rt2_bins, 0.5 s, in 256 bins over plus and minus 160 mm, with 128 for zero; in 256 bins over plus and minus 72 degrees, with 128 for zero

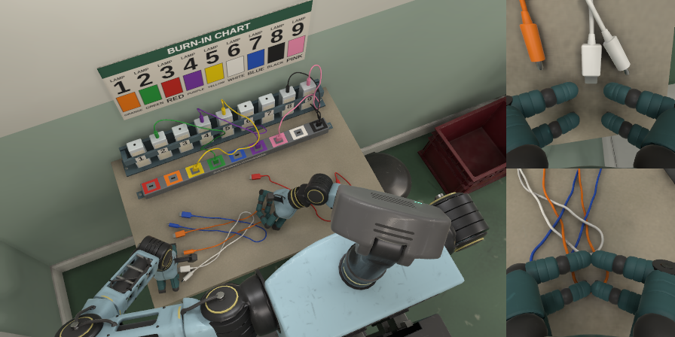R 369 55 820, 19 70 -68, 97 -26 0, 0, tips 19 -7 109, 19 8 109, -19 8 109, -19 -8 109. L 312 355 801, 0 0 -100, -97 24 0, 22, tips 19 19 109, 19 -19 109, -19 -19 109, -19 19 109. Base. Camera -38 223 2125, 39 -14 -91, -37 -93 -1

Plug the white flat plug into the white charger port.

0 128 128 124 128 128 128 255 128 130 128 128 127 127 128 126 127 128 129 128 123 106 125 128 128 128 204 128 128 128 128 128 128 128 128 128 128 128 128 128 128 128
